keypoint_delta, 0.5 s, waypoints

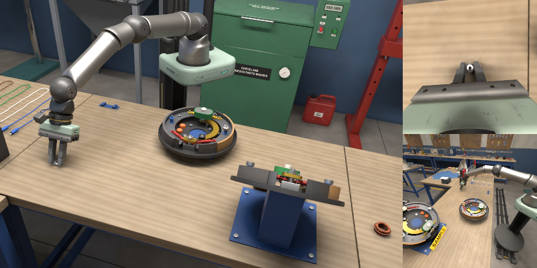R -408 691 827, -11 91 -39, -96 0 27, 21. Base. Camera 1507, 4 56 83, 100 -7 0

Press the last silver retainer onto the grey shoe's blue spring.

R511460505479500506519500495 B500500500
